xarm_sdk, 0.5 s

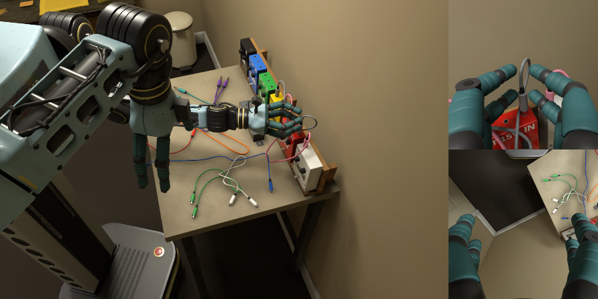R 411 -31 445, 0 0 -100, 0 100 0, 112, tips 19 -66 131, 19 66 131, -19 66 131, -19 -66 131. L 626 322 201, 99 15 1, 15 -98 -12, 14, tips 19 14 131, 19 -15 131, -19 -15 131, -19 15 131. Base. Camera 604 -349 888, -17 60 -78, 97 23 -4
right.set_servo_cartesian([410.5, -31.3, 445.3, -179.9, -0.1, 180.0])
right.set_gripper_position(850)
right.move_thumb(18.6, -65.9, 131.2)
right.move_index(18.6, 65.7, 131.2)
right.move_middle(-18.6, 65.7, 131.2)
right.move_ring(-18.6, -65.7, 131.2)
left.set_servo_cartesian([625.6, 321.6, 201.3, -83.4, -83.1, -88.1])
left.set_gripper_position(104)
left.move_thumb(18.8, 14.4, 131.1)
left.move_index(18.6, -15.4, 130.8)
left.move_middle(-18.6, -15.1, 131.0)
left.move_ring(-18.6, 14.9, 130.7)
base.move(0.0, 0.0, 0.0)

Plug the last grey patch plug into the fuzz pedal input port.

right.set_servo_cartesian([410.7, -31.4, 445.0, -179.9, -0.1, 180.0])
left.set_servo_cartesian([627.1, 322.3, 193.6, -83.1, -83.1, -88.4])
left.set_gripper_position(136)
left.move_thumb(18.9, 17.0, 131.3)
left.move_index(18.6, -16.9, 131.1)
left.move_middle(-18.6, -16.8, 131.4)
left.move_ring(-18.6, 16.9, 131.1)
base.move(0.0, -0.1, 0.0)
